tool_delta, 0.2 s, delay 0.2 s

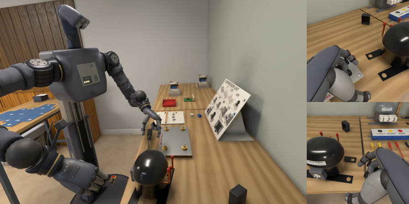R -196 380 418, 25 82 51, 90 0 -44, 44, tips 15 7 124, 15 87 125, 6 43 74, -10 40 66, -22 39 60. L -49 419 738, -21 84 -50, -92 0 40, 44, tips 15 -6 125, 15 -87 125, 6 -44 74, -10 -40 66, -21 -39 60. Base. Camera 538, -3 32 95, 100 8 0

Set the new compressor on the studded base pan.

R514522542501516499499t500500500i500500500m500500500r500500499l500500500 L568501541514519482501t500500500i500500500m500500500r499500500l500500500 B500500500
